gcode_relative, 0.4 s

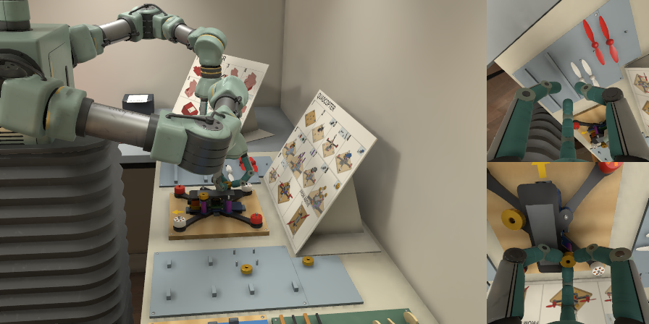R 472 32 54, 0 0 -100, 56 83 0, 17, tips 0 -17 131, 15 9 131, -14 8 130. L 448 304 130, 0 0 -100, 100 -5 0, 25, tips 0 21 147, 18 -10 147, -18 -10 146. Base. Camera 364 -1097 572, 12 92 -37, 99 -12 2

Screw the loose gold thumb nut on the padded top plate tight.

T1 G91 G1 X0.0 Y0.0 Z0.0 A0.0 B0.0 C0.0 S24.2
T1 M100 (thumb) 0.0 -10.8 5.0
T1 M100 (index) 13.5 10.3 8.8
T1 M100 (middle) -11.5 6.5 6.6
T2 G91 G1 X0.0 Y0.0 Z0.0 A0.0 B0.0 C0.0 S25.6
